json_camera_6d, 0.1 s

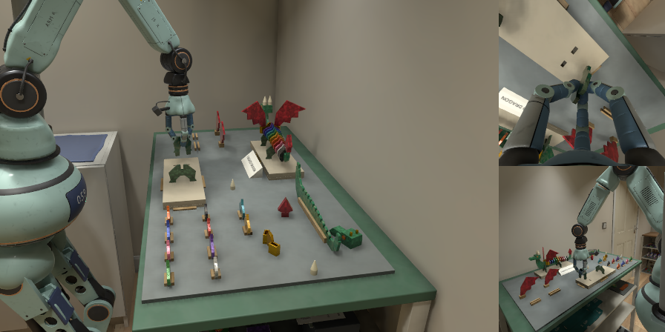R -213 -79 1255, 1 93 36, -38 -33 87, 2, tips 0 -12 146, 6 5 145, -6 5 145. Base. Camera 514, 1 -92 -39
{"arm": {"position": [-0.213, -0.079, 1.255], "rotation": [-0.924, 0.145, -0.353, -0.381, -0.326, 0.865], "gripper": 0.002, "thumb": [0.000, -0.012, 0.146], "index": [0.006, 0.005, 0.145], "middle": [-0.006, 0.005, 0.145]}, "base": [0.000, 0.000, 0.000]}

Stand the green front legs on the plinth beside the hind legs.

{"arm": {"position": [-0.213, -0.063, 1.231], "rotation": [-0.968, 0.095, -0.230, -0.249, -0.334, 0.909], "gripper": 0.000, "thumb": [0.000, 0.002, 0.140], "index": [-0.007, -0.004, 0.136], "middle": [0.007, -0.004, 0.136]}, "base": [0.000, 0.000, 0.000]}
